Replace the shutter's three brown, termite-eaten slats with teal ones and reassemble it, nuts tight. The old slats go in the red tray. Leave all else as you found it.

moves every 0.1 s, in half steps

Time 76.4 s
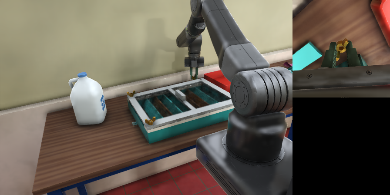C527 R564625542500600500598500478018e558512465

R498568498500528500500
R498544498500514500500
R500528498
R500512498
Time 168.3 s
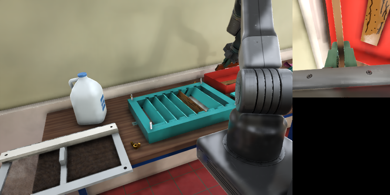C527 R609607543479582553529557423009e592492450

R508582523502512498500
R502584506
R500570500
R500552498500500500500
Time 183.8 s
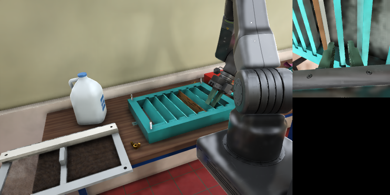C527 R566621460446582481578557527024e581484444

R506462500
R474480492
R447498482
R441520480
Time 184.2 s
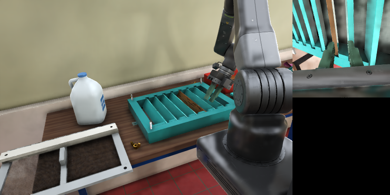C527 R561616458446582481578557527024e577480440

R451538482
R465538487
R476530492
R484526493
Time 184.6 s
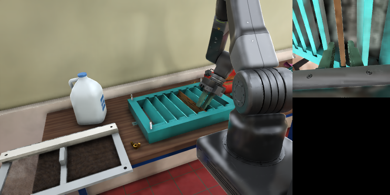C527 R553623455446582481578557527024e572485445

R488522495
R492512495
hold
hold
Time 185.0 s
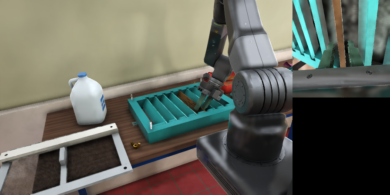C527 R551626455446582481578557527024e571487447

R500500500500500500475
hold
hold
hold
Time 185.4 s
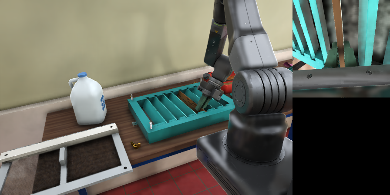C527 R551626455446582481577557527009e571487447

hold
hold
R514482503
R526462508
R533452510
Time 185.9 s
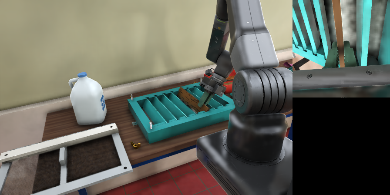C527 R555621456446582481577557527009e573484444

R533448512
R537436517500506500500
R536430525500516500500
R537438541500530500500
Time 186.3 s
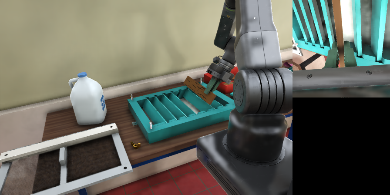C527 R563607461445582486580557520009e578475433

R538452559500542500500
R546474584502550500500
R557494602502556500500
R564504609500558502500
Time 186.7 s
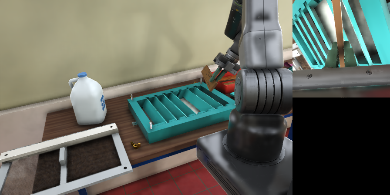C527 R574602480443582508581557488009e584474430

R566504609502558500500
R566504609502558500500
R566502609502558500500
R566502611502558498500
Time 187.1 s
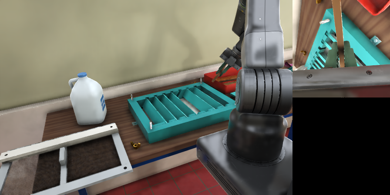C527 R589602504452582531568558455009e590479435

R568504609500558498500
R571504607500558500500
R569504605502558500500
R565506599502554498500
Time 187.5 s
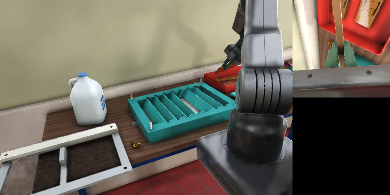C527 R604603528469582548542557430009e593485442

R558514588502548498500
R538542561502534498500
R518570531502518498500
R505578510
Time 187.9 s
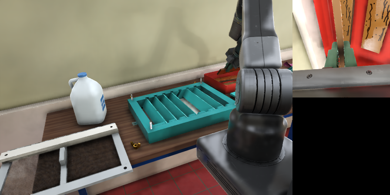C527 R612614539481582554527558423009e594494451

R502570502500502498500
R500552498
R498536498
R498518498
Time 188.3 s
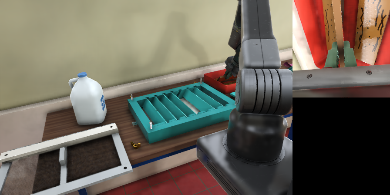C527 R612624539481582554527557422009e596501456

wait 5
R498500498
hold
R498500498
hold
hold
R498500498500500500531
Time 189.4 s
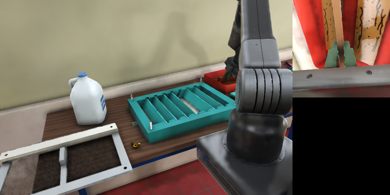C527 R611624539482582554527557423009e595502457

hold
hold
hold
hold
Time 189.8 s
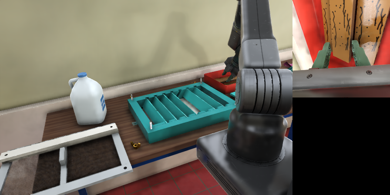C527 R611624539482582554527557422040e595502456

hold
hold
hold
R505498488
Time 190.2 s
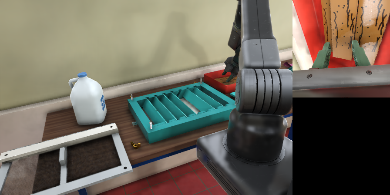C527 R611624539481582554527557423040e595502457

R508498478
R510496475
R510492475
R507470482
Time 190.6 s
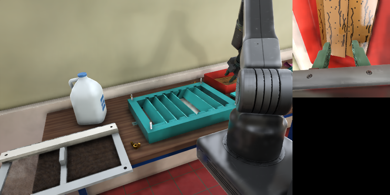C527 R614622534482582554527557422040e597499454

R501444492
R499432488490498497500
R502436474480498493521
R502462444473498490500
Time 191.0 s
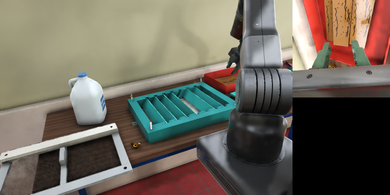C527 R614609530484587546529549418040e593490447

R504488414467498488500
R505502398465496487500
R504506392465496487500
R505510396465496485500
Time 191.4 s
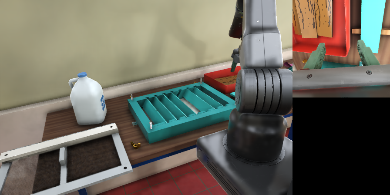C527 R615609507492597521535523409061e590483441

R505516406465496485500
R503530434469498488500
R501538464477498490500
R501528486486498495500
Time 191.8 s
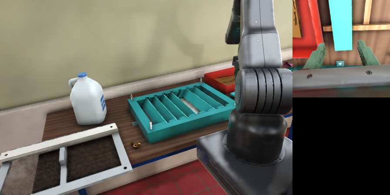C527 R616615496500600501538501407061e588484443

hold
hold
hold
R502520500500502500500
R506540502500504500500
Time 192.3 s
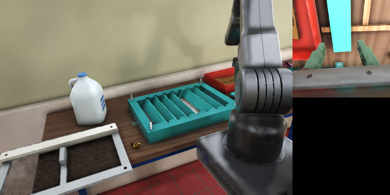C527 R616617495500600500537500407061e588486445

R504550502
R500550500
R500548498
R500542498
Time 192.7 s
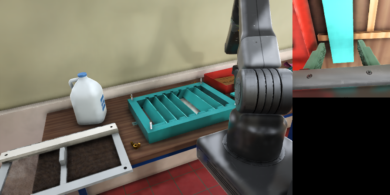C527 R617628496500600500536500407061e590493451

R500526498
hold
hold
R498500498500500500460
R498500498500500500460
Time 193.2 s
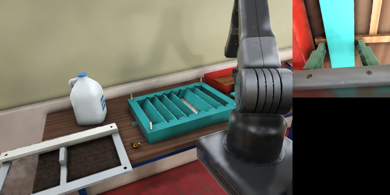C527 R617631496500600500536500407061e590495453

R498500498500500500460
R500500500
R500500500500500500460
R500500498500500500490
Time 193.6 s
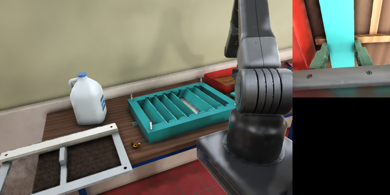C527 R617631496500600500536500407047e590495453

R500500498500500500490
R500500498500500500490
hold
hold
R498500500
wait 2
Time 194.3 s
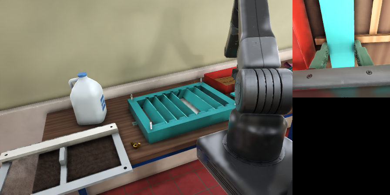C527 R617631496500600500536500407047e590495453

hold
R500476498
R500450498
R500420500
